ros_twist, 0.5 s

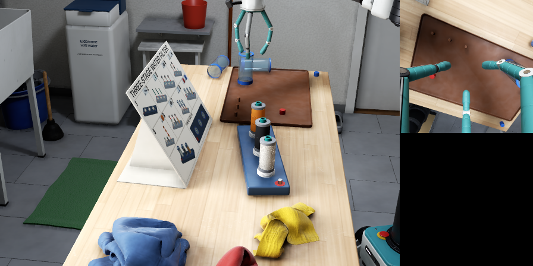R 524 -351 1004, 0 0 -100, -45 -89 0, 67, tips 0 -40 199, 35 20 200, -34 20 200. Base. Camera 1021 1438 1642, -16 -88 -46, -98 18 0

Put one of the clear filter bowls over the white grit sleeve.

twist: {linear: {x: -0.040, y: -0.220, z: -0.015}, angular: {x: -0.01, y: 0.00, z: 0.26}}
gripper: {position: 0.067}
thumb: {thumb_x: 0.000, thumb_y: 0.000, thumb_z: 0.000}
index: {index_x: 0.000, index_y: 0.000, index_z: 0.000}
middle: {middle_x: 0.000, middle_y: 0.000, middle_z: 0.000}
cmd_vel: {linear: {x: 0.000, y: 0.000}, angular: {z: 0.000}}
